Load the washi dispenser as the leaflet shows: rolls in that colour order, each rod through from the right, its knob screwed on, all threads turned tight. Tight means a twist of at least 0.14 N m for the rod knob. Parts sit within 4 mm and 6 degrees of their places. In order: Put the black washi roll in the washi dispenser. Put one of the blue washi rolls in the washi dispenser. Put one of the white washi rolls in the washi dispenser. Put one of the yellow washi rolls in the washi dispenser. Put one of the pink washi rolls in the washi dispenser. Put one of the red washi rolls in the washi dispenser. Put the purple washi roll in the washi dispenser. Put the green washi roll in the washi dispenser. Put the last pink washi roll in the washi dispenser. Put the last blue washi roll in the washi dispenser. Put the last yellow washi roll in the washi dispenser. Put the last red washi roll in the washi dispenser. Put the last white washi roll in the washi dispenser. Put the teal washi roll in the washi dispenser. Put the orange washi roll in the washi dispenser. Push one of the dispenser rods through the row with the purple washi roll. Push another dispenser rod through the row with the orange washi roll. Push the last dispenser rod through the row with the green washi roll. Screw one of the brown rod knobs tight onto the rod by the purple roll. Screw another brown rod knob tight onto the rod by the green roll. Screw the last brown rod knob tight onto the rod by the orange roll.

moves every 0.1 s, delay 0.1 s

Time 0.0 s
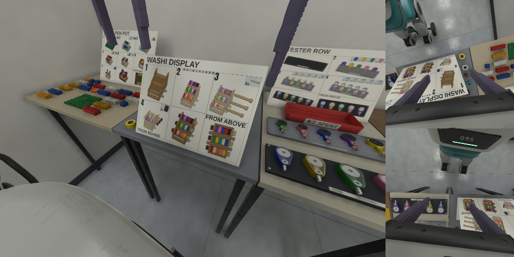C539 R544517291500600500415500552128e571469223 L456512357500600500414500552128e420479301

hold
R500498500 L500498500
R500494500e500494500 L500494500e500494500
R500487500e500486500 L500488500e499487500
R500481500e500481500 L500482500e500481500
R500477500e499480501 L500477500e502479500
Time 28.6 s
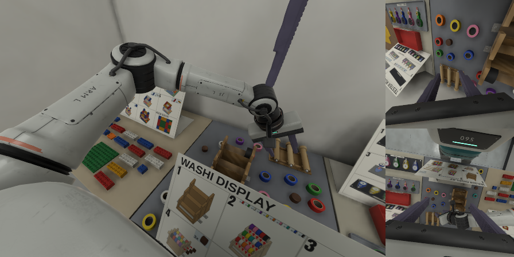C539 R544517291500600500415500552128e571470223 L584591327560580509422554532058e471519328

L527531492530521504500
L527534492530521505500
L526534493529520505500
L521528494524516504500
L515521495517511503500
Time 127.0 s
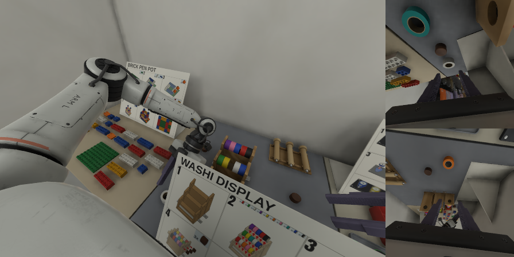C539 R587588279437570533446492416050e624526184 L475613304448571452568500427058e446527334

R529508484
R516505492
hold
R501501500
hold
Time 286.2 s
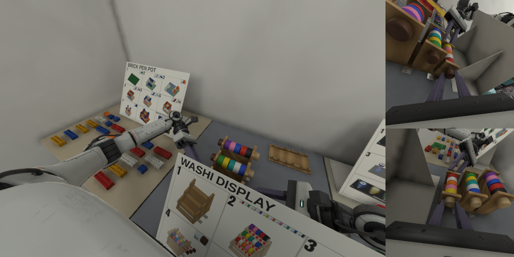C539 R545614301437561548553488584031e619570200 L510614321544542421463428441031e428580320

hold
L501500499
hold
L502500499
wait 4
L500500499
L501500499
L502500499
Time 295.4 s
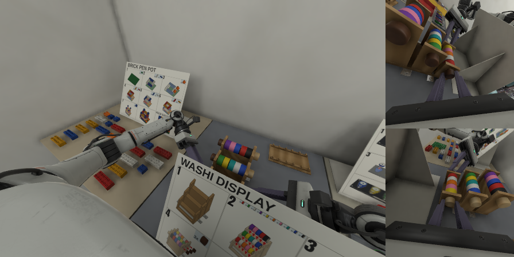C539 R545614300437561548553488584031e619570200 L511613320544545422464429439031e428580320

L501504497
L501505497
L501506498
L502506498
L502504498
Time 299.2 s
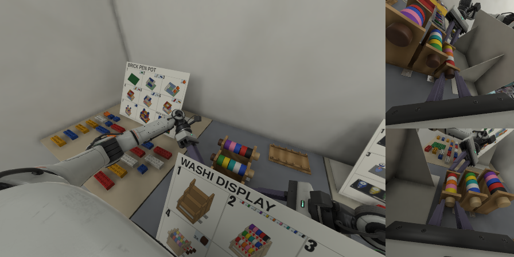C539 R545614300437561548553488584031e619570200 L512613320542544421465428441031e430580321

L501495501
L500496501500500497500
L500498501
L501499500500500498500
L502499499501500498500
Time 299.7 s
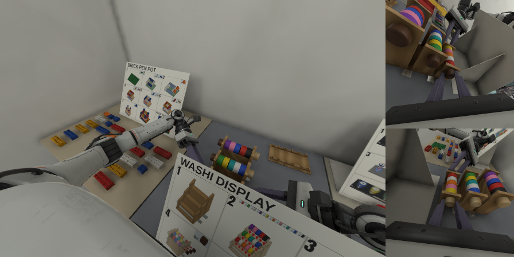C539 R545614300437561548553488584031e619570200 L512613320543544421464429440031e429580321

L503499499
hold
L503500498
L502501498
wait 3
L501501498
hold
hold
L502501498499500500500
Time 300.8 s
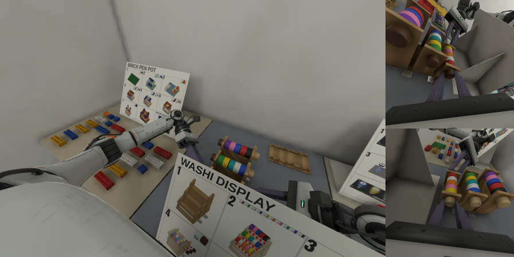C539 R545614300438561548553488584031e619570200 L512613320544545422463430439031e429580320

hold
L501500497
L500500496
hold
L501501496
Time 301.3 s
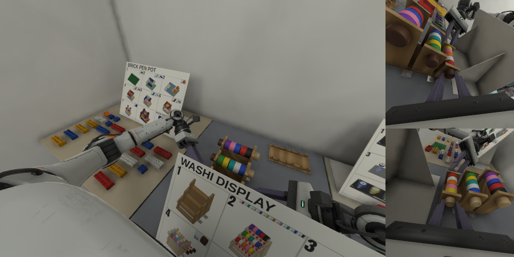C539 R545614300437561548553488584031e619570200 L512613320544545422463430439031e428580320

L501501496
L500502496
L500502496
L500503495
L500504495
hold
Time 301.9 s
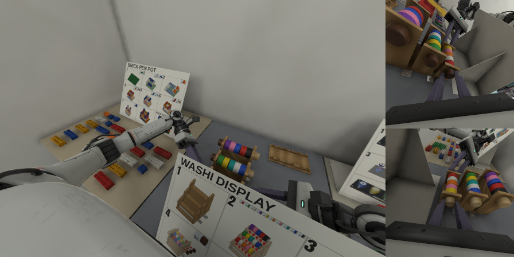C539 R545614300437562548552488584031e619570200 L511613320545545422463430439031e427580320

L499505495
L499506494
L499506495
hold
L499505497
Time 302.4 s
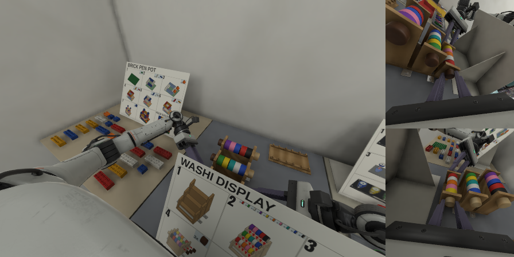C539 R545614300437562548552488584031e619570200 L511613320545544422463430439031e427580320

L498504499
L498503500
L500502499
L501502499
hold
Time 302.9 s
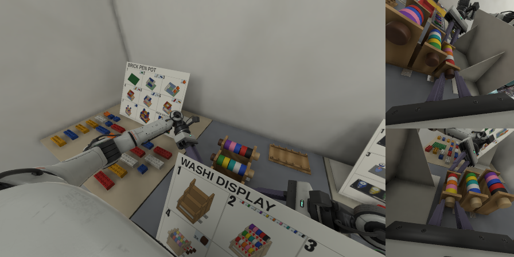C539 R545614300437561548553488584031e619570200 L511613320544544422463430439031e428580320

L502502498
hold
L501501498
hold
L502503499
L502503499500500500500
L502503499
L503503500
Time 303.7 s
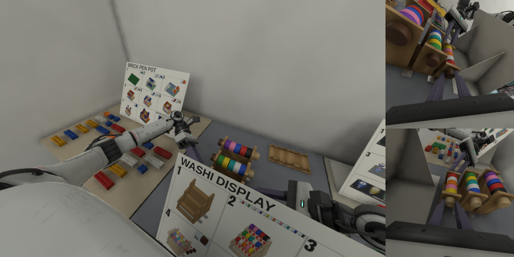C539 R545614300437561548553488584031e619570200 L512613320544544422462430440031e429580320

L503503501
hold
hold
R497500501501499501500 L502503500499498500500
R496500501499498502500 L503503500501498499500
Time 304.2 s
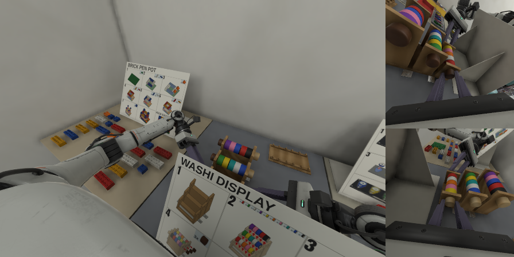C539 R545614301438561548553488584031e619570200 L512613321544544421462430440031e430580321

R496501501487499508500 L503504501517498490500
R496501500475499516500 L504505501534499479500
R495500500469499519500 L504505502541499475500
R496500501468500519500 L504505503542500474500
R496500501468500519500 L504504503542501474500
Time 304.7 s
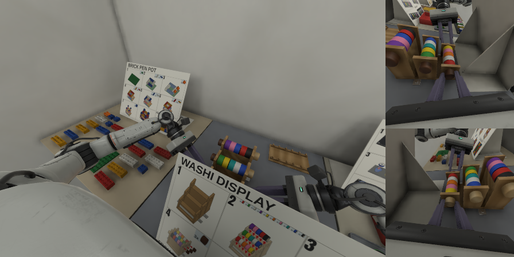C539 R545614300423558525549531581031e617572209 L512614321561560448449480417031e413579315

R496500501468501520500 L504504503542501475500
R496499501468501519500 L504503503542501475500
R496499502470500517512 L504503503539500477512
R497499503481500511500 L503503503525500486500
L502503502510501495500
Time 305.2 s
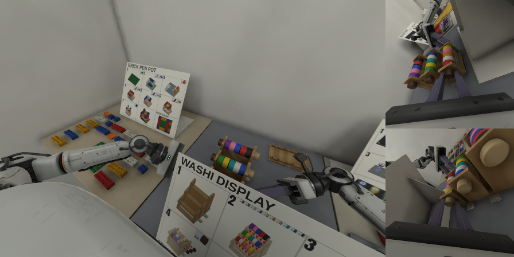C539 R544614300406534497529583548031e608576227 L513614322588547491459562433031e388573296

R497500502499501501500
hold
hold
R501500500501500499500 L500501500498500502500
R500501501511500493500 L500502499484499510500e510500515
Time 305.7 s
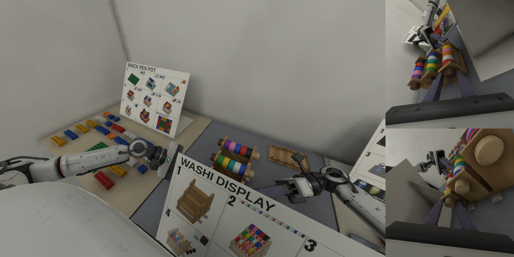C539 R543613300405532497527584546043e607577228 L514614322588546491460565436043e387575294

R500502501523500486500 L499503497469499520500
R501501500530501482500 L498502497461499525500
R502501501532501481500e520489467 L498501498459499526500
R501500501532500481500 L499500498458500526500
R501500501531500481500 L499499498458500526500
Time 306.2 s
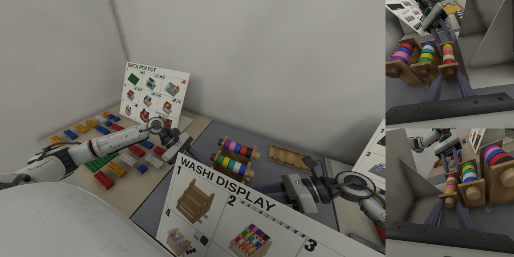C539 R544614300419555519548543577043e614572216 L513615321566562457448497415043e402577308

R501501501531500482500 L499499498458500526500
R500500501530500482477 L499499498459500525477
R500499501521500488500 L499499499473500517500
L499499500490500507500
hold
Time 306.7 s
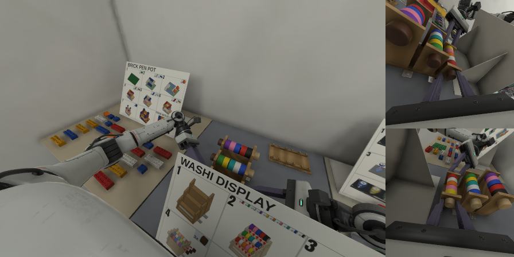C539 R544614301437561548552487584031e619569201 L513614320544543421464428441043e429580320

L500501500
hold
L500503501502499499500
R499501499489499506500 L501504502515499491500
R499501498476499514500 L501505502532500481500
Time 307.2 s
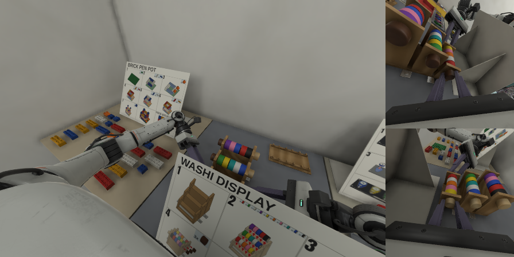C539 R544614301436561547553490584031e619570200 L513613320544544422462431439031e430580320

R498501498469499518500 L501505503541500476500
R498500499467500519500 L500505504543500475500
R498500499468501519500 L500505503543500475500
R498500499468501518500 L500504503543500475500
R498500499468500518500 L500503503542500476500e456489462
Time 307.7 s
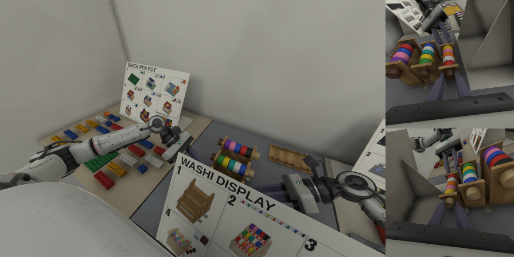C539 R544613300414550513543554572031e614573216 L513614321572561466448513415031e402577309

R498500499469500517512 L500503503541501477512e464490464
R499500499478500511500 L499503502529501484500
R499501500491500504500 L499503501513500494500
Le499496501
hold
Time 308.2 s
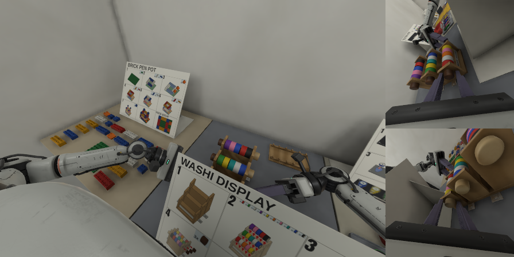C539 R543613300405532497527585546043e607576228 L513614321588546493461565435043e386573294

hold
hold
R500500501508500495500 L500501500488501507500e509505509
R501501501520500488500 L500501499472500517500
R501501501528501483500 L500500499463500523500
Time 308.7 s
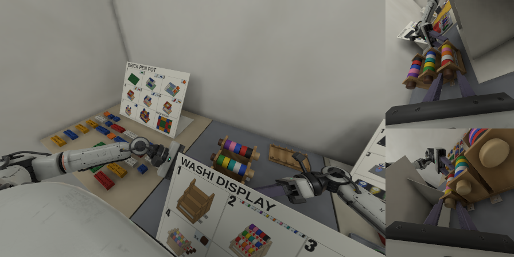C539 R543613300407538500532578553043e608576227 L514615321584552486455553428043e388573296

R501501501531501481500 L499500499460500525500
R501501501532500481500 L498500498458500525500
R501501501532500481500 L498500498458500526500
R501500501531500482500 L499499498458500526500
R501500501531500482500 L499499498458500526500
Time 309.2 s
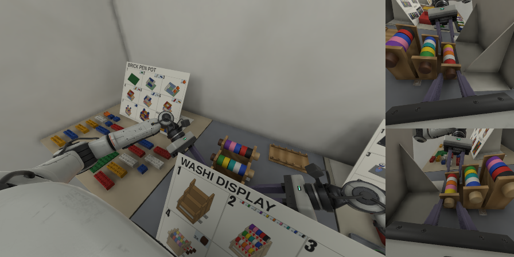C539 R544614301427560531552520583043e617571210 L513615320556558440451465420043e412579314

R500499501524500486477 L499499498468500520477
R499499500511500494500 L500499499486500510500
hold
R500501500500500500500 L500503502501499500500
hold
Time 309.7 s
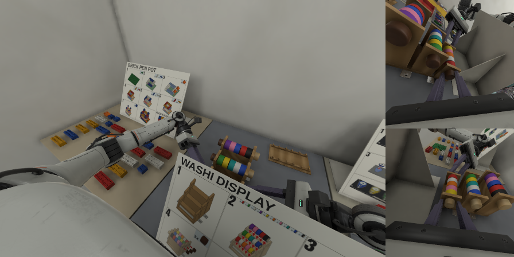C539 R544614301437560548552488584032e619570201 L513614320543543421463428441031e430580321

hold
R500501500492500504500 L500504502510500494500
R500502499479500512500 L500504503528499484500
R500501499471500517500 L500505503540499477500
R499501499468500518500e492502532 L500504504543500475500
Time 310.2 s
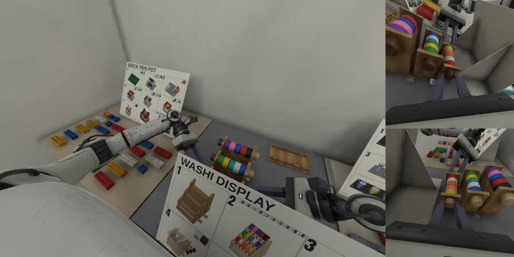C539 R544614301429560536552511585031e618571205 L513614320552555434454453425031e422579319

R499500498468500518500 L500504504543501475500
R499500498468500518500 L500504504543501475500e449491466
R499500499468500518500 L500503503543500475500
R499500499469500518500 L500502503542500476500
R499500499475500514512 L499502502534501482512
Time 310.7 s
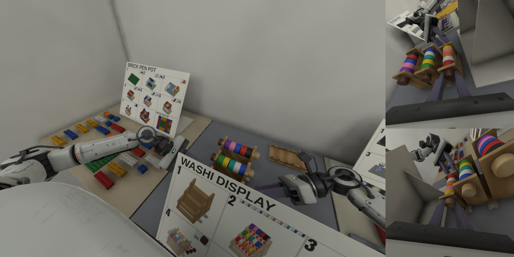C539 R543613300407538501532577555031e609575226 L514614321584552486456551426031e389573298

R500500499487500506500 L499502502518501492500
R500501499
hold
L499502500501500501500
hold
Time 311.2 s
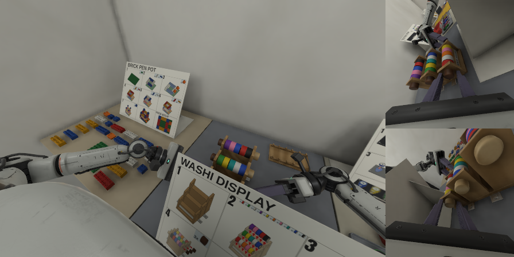C539 R543613300405532497527585546043e607576228 L513614321588547493460565435043e387573295

R500500500506501497500 L500500499493500505500e505503505
R500501501517501490500 L500501500477500514500
R501502501526500484500 L500501500465500521500
R501501501530500482500 L499500499460500524500
R501501501531500481500 L498500498459500525500
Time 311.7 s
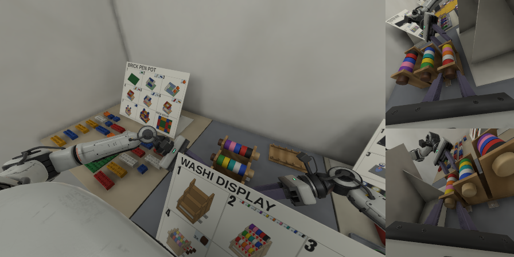C539 R543614300413548509541562567043e611574222 L513615321575560472449526418043e394575302

R501500501532500481500 L498500498458500526500
R501500501532500481500 L499499498458500526500
R501500501531500482500 L499499498458500526500
R500500501527500485477e507494474 L499499498464500523477
R500499501516500491500 L500499499480500513500
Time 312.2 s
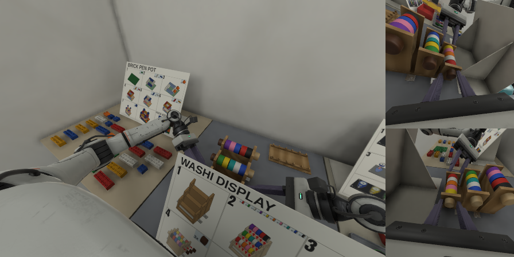C539 R544614301433561543552498585043e618570204 L513614320547548426459438433043e423580318

hold
hold
hold
hold
hold
hold
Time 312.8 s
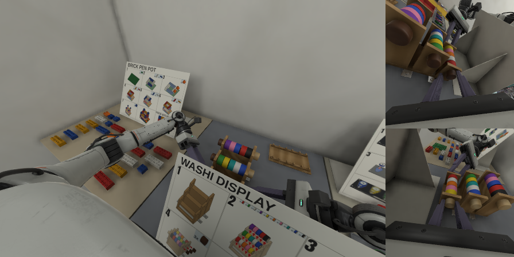C539 R544614301437561548552487584031e619568201 L513614320544544421464428440043e430580320

hold
hold
R499501499495499502500 L500504501506499497500
R499502499483499510500 L500504502522499488500
R499502498473499516500 L500505503536499479500
